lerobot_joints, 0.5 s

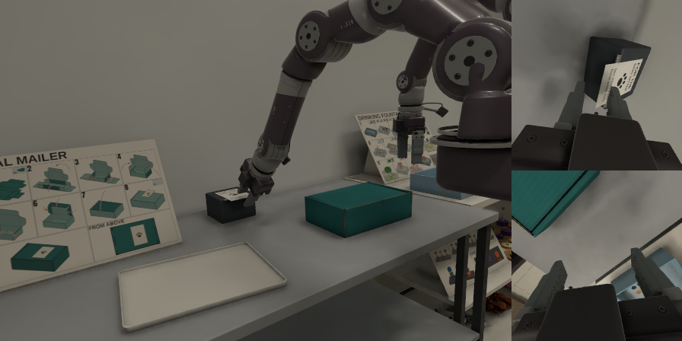R joints 3 39 6 105 0 30 -62, 467 -209 953, 1 0 -100, 85 -52 0, 94. L joints 9 47 42 62 -22 -17 105, 652 262 885, 71 1 -71, 71 2 71, 35. Torso joints 760. Base. Camera -204 710 1153, 85 -48 -20, -50 -86 -7
{"right_j1.pos": 3.0, "right_j2.pos": 39.3, "right_j3.pos": 5.9, "right_j4.pos": 104.5, "right_j5.pos": 0.4, "right_j6.pos": 29.8, "right_j7.pos": -61.7, "right_grip.pos": 100, "left_j1.pos": 9.3, "left_j2.pos": 46.6, "left_j3.pos": 41.6, "left_j4.pos": 62.5, "left_j5.pos": -21.5, "left_j6.pos": -16.6, "left_j7.pos": 105.0, "left_grip.pos": 37, "t1.pos": 760.4, "forward.pos": 0.0, "left.pos": 0.0, "turn_left.pos": 0.0}

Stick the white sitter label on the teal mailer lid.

{"right_j1.pos": 3.0, "right_j2.pos": 39.3, "right_j3.pos": 6.0, "right_j4.pos": 104.6, "right_j5.pos": 0.4, "right_j6.pos": 29.7, "right_j7.pos": -61.7, "right_grip.pos": 100, "left_j1.pos": 8.9, "left_j2.pos": 50.3, "left_j3.pos": 36.2, "left_j4.pos": 60.4, "left_j5.pos": -25.7, "left_j6.pos": -13.2, "left_j7.pos": 109.7, "left_grip.pos": 37, "t1.pos": 760.4, "forward.pos": 0.0, "left.pos": -0.1, "turn_left.pos": 0.0}
